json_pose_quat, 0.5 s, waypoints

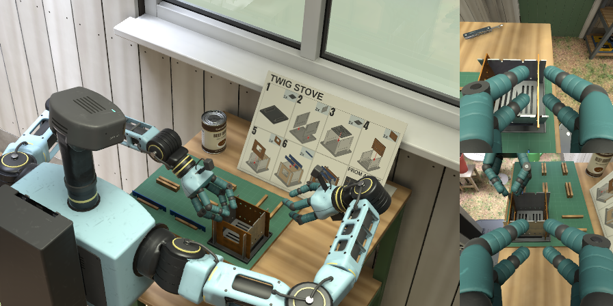R 424 -311 202, 0 82 -57, 100 0 0, 15, tips 19 -15 131, 19 16 131, -19 16 131, -19 -16 131. L 363 -154 139, 0 -83 -56, -100 -1 1, 15, tips 19 16 131, 19 -16 131, -19 -16 131, -19 15 131. Base. Camera -690 -845 1415, 64 41 -65, 56 -83 2
{"right": {"position": [0.424, -0.311, 0.202], "rotation": [0.326, -0.628, -0.627, -0.326], "gripper": 0.015, "thumb": [0.019, -0.015, 0.131], "index": [0.019, 0.016, 0.131], "middle": [-0.019, 0.016, 0.131], "ring": [-0.019, -0.016, 0.131]}, "left": {"position": [0.363, -0.154, 0.139], "rotation": [0.335, 0.628, -0.620, 0.330], "gripper": 0.015, "thumb": [0.019, 0.016, 0.131], "index": [0.019, -0.016, 0.131], "middle": [-0.019, -0.016, 0.131], "ring": [-0.019, 0.015, 0.131]}, "base": [0.000, 0.000, 0.000]}

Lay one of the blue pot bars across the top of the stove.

{"right": {"position": [0.424, -0.310, 0.202], "rotation": [0.325, -0.628, -0.628, -0.327], "gripper": 0.014, "thumb": [0.019, -0.016, 0.132], "index": [0.019, 0.015, 0.131]}, "left": {"position": [0.375, -0.034, 0.093], "rotation": [0.329, 0.627, -0.627, 0.326], "gripper": 0.016, "middle": [-0.019, -0.016, 0.132], "ring": [-0.019, 0.016, 0.131]}}
